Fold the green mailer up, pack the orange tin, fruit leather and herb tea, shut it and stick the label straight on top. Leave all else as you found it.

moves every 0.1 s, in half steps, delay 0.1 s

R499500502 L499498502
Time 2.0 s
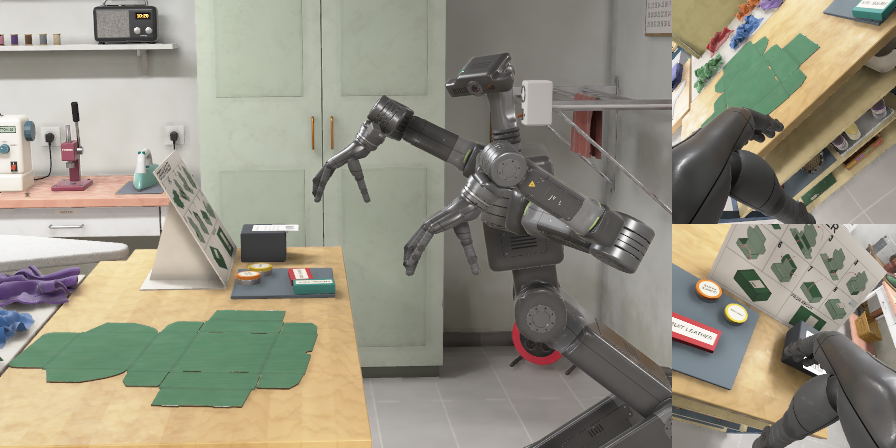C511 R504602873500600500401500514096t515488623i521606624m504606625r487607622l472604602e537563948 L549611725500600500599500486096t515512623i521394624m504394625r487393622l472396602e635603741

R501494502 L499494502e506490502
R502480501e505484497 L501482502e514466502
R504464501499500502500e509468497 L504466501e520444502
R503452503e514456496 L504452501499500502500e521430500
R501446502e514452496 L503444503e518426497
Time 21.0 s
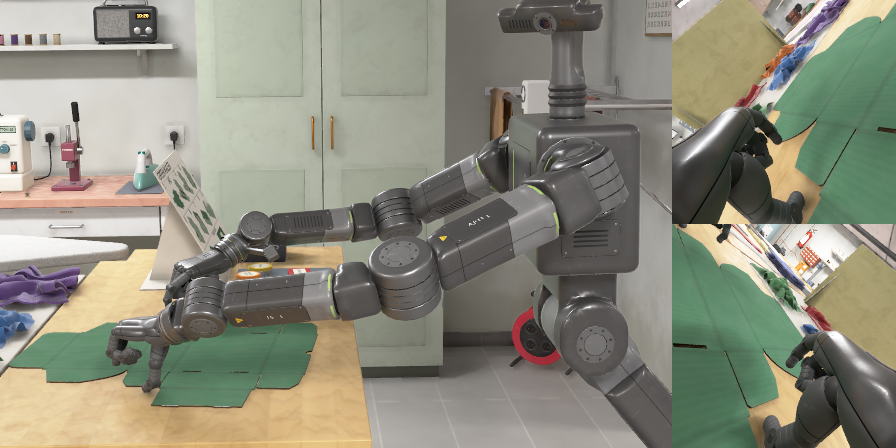C511 R426640758464591482432461439040t515509617i515585618m506544574r490540566l478539559e533600801 L417640663463592516572539443040t514491617i515415619m506456574r490460566l479461560e526592627

R538506484503490497500 L550510513497510495500t503504500
R539506487504486495500t502496501 L555508510497514495500e522500454
R539506489504484495500t503495501 L556508508497516495500t504507501e521498458
R538506491506482495500t503494501 L554508508495518494500t504508501
R540508491506482495500t504493501 L554508508495518494500t504508501
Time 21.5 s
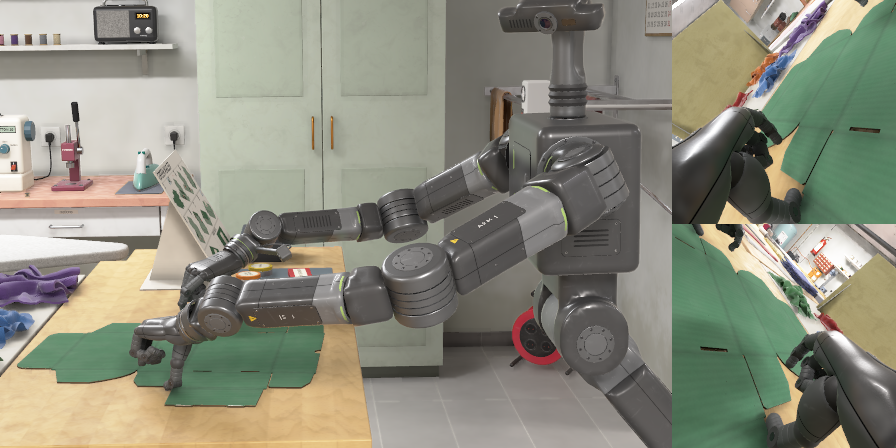C511 R434641755468593481437464432037t513512617i515585618m506544574r490540566l478539559e536601805 L428641666467593517567536435037t513488616i515415619m506456574r490460566l479461560e531592616

R540508493506484495500 L554510508495518494500t504509501
R540508491506484495500t504492501 L557510506495518494500t504509501
R540508491506482495500 L557512504495518494500
R540510493504482493500t504493501 L557512504495518494500t505508501
R540510493504482493500 L555512504495518494500
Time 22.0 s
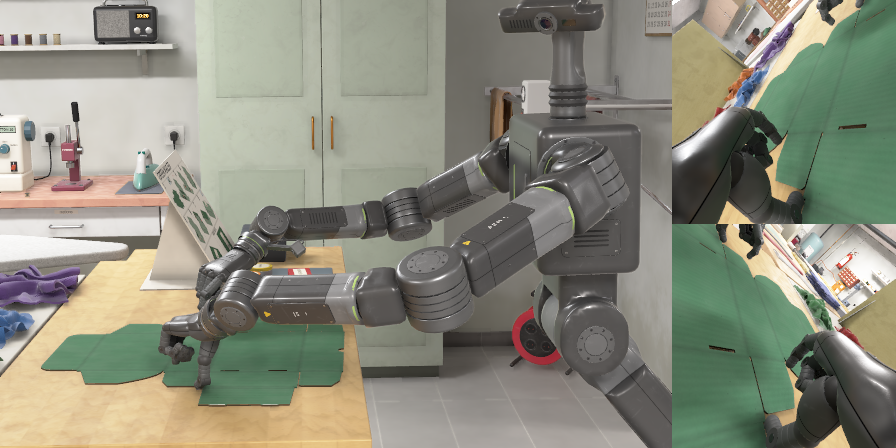C511 R443641753473595482447470421040t514509617i515585618m506544574r490540566l478539559e538601809 L441641667473595517558530424040t514491617i515415619m506456574r490460566l479461560e536592609

R540510493506482495500t505493501e507496512 L556514502495518494500
R542512494506482495500 L556514502495518494500
R541512495506482495500 L558514503495518494500t505508500
R539512495506484495500t505494500 L556514502495516494500e517496478
R528512498503490497500 L539514501497510495500t506507500
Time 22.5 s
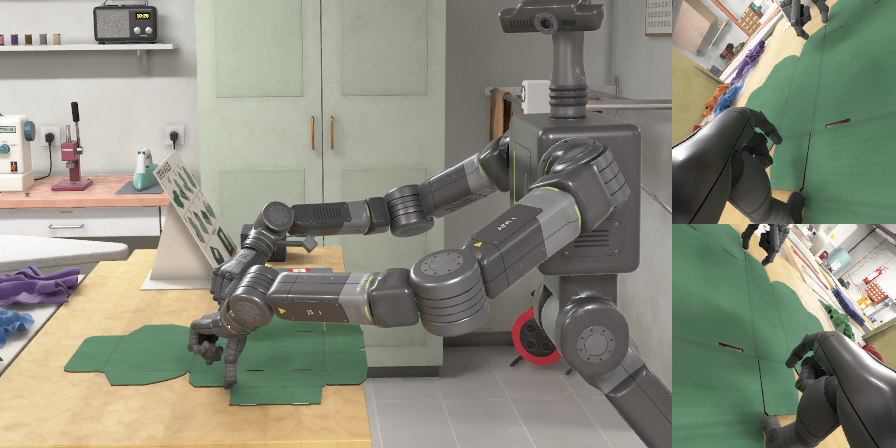C511 R452641751480596483459476412041t514508617i515585618m506544574r490540566l478539559e540600812 L453641668478596516546525415041t514492617i515415619m506456574r490460566l479461560e540591603

Rt505495500
R506510500t505496500
Lt505505501
R506510500t505497500
R504504501t501502499i500499500 L505506497t501498499i500501500
